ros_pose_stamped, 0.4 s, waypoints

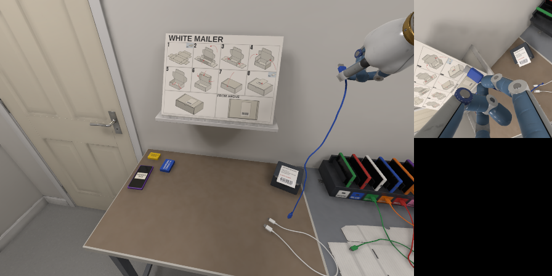R 509 -84 583, 73 11 -67, -66 -10 -74, 11, tips 0 27 99, 6 3 144, -6 3 144. Base. Camera 26 166 720, 79 13 -60, 17 -99 0
pose: {position: {x: 0.5093, y: -0.0842, z: 0.5830}, orientation: {x: -0.692, y: 0.597, z: -0.264, w: 0.308}}
gripper: {position: 0.0110}
thumb: {thumb_x: 0.0000, thumb_y: 0.0273, thumb_z: 0.0994}
index: {index_x: 0.0058, index_y: 0.0027, index_z: 0.1436}
middle: {middle_x: -0.0060, middle_y: 0.0027, middle_z: 0.1436}
base: {forward: 0.0000, left: 0.0000, turn_left: 0.000}

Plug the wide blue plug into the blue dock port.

gripper: {position: 0.0095}
thumb: {thumb_x: 0.0000, thumb_y: 0.0274, thumb_z: 0.0993}
index: {index_x: -0.0051, index_y: 0.0015, index_z: 0.1374}
middle: {middle_x: 0.0051, middle_y: 0.0016, middle_z: 0.1374}
base: {forward: -0.0001, left: -0.0002, turn_left: 0.000}
